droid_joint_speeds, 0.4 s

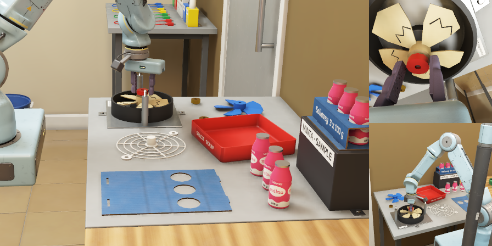R joints -18 35 23 116 -35 38 -17, 431 260 73, 0 0 -100, -91 42 0, 39. Torso joints 516. Base. Camera 319 -1387 572, 14 93 -34, 99 -14 4

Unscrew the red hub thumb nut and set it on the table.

[-0.35, 0.01, -0.46, -0.15, 0.52, 0.02, 1.67, 0.46, 0.000, 0.000, 0.000, 0.000]
